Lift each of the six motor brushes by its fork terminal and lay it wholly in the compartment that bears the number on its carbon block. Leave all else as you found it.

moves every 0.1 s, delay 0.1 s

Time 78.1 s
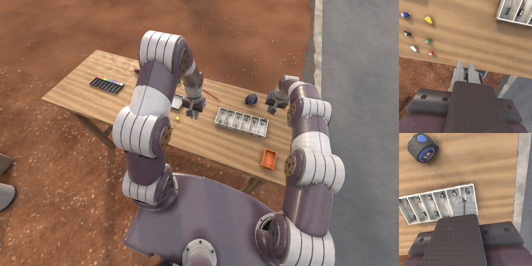C560 R594678391507598520595500467005e575592318 L494666371500600500594500465012e482555328

R499510499
R499522499
R499525498
R499521495
R496513487498499501500
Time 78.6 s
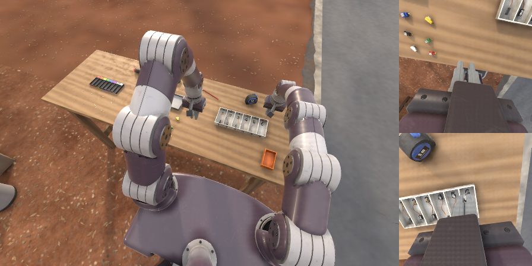C560 R594685391507598519595500467005e575598319 L494666371500600500594500465012e482555328

R493508478495500502500
R491508474494500502500
R490512474493500502500
R492516477493500503500
R493519480493500503500
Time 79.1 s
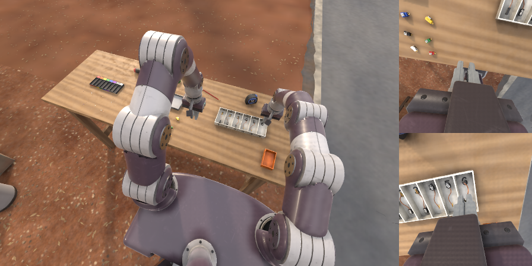C560 R590693379504599510595500468005e575597319 L494666371500600500594500465012e482555329

R495522483493500502500
R496523488494500502500
R498523494
R499520497499500500500
R499511498500500500500
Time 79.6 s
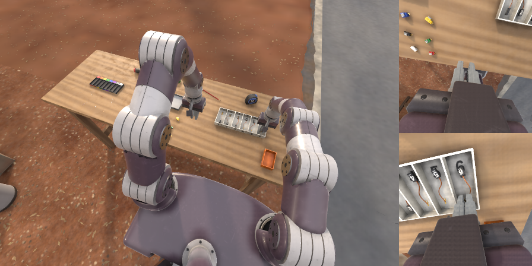C560 R588706373500600500595500468005e575607320 L494666371500600500594500465012e482555328

R500503499
hold
hold
hold
R500500498500500500510
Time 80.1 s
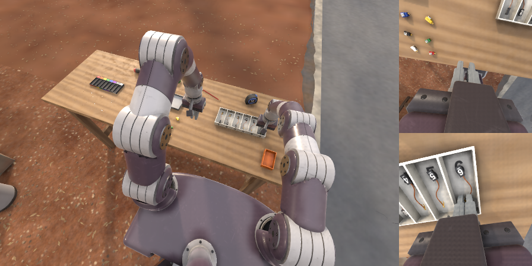C560 R588708373500600500595500468005e575608320 L494666371500600500594500465012e482555329

R500500498500500500506
hold
hold
R499498499
R499489499
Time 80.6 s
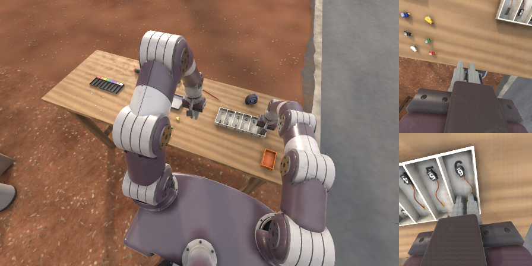C560 R588708373500600500595500468011e575608320 L494666371500600500594500465012e482555329

R500477498
R501464496
R502458491500501500508
R505459479
R508465467499501500506
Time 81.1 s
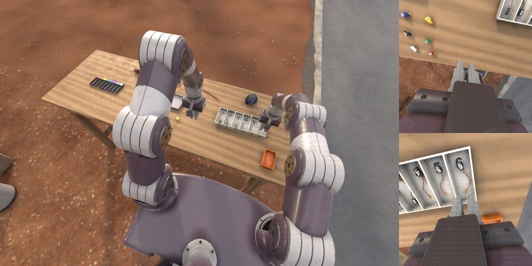C560 R589692370500600501594500467019e575589316 L494666371500600500594500465012e482555328

R509469461
R510470459499501500507
R510471459
R510471459499501501505
R509473461
